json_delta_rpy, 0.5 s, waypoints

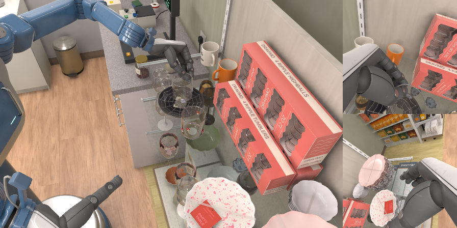R 662 -300 286, 64 62 -45, 47 -79 -40, 136, tips 21 -15 175, 30 148 177, 6 149 178, -18 150 173, -40 147 146. L 762 360 136, 55 -48 -69, -62 -78 5, 0, tips 21 -53 176, 29 -71 178, 6 -75 178, -18 -70 173, -39 -73 155. Camera 777 -516 874, -7 66 -75, 100 9 -1

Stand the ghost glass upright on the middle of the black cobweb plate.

{"right": {"position": {"x": 0.3, "y": -0.4, "z": -0.3}, "rotation": {"roll": 0.0, "pitch": -0.1, "yaw": 0.0}}, "left": {"position": {"x": -1.2, "y": 3.6, "z": -23.5}, "rotation": {"roll": -0.1, "pitch": 0.2, "yaw": 0.7}, "thumb": {"thumb_x": 3.2, "thumb_y": -26.0, "thumb_z": -10.0}, "index": {"index_x": -1.0, "index_y": 12.8, "index_z": -5.3}, "middle": {"middle_x": 0.5, "middle_y": 9.4, "middle_z": -4.4}, "ring": {"ring_x": 0.0, "ring_y": -0.5, "ring_z": 0.0}, "little": {"little_x": 0.1, "little_y": 0.0, "little_z": 0.0}}}
